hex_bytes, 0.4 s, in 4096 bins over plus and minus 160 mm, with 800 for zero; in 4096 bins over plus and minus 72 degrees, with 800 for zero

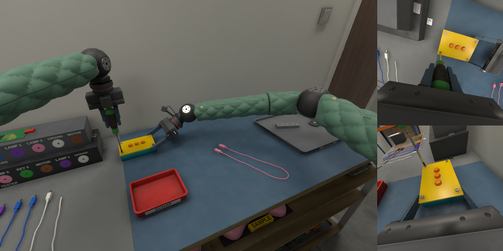R -184 454 645, -81 47 -35, -39 0 92, 100. L -288 305 553, 0 100 0, 91 0 42, 29. Base. Camera 487, -2 51 86, 100 4 0

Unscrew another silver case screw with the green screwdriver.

80080080080080080034281A8267FE7F47FD2B5E7B800800800
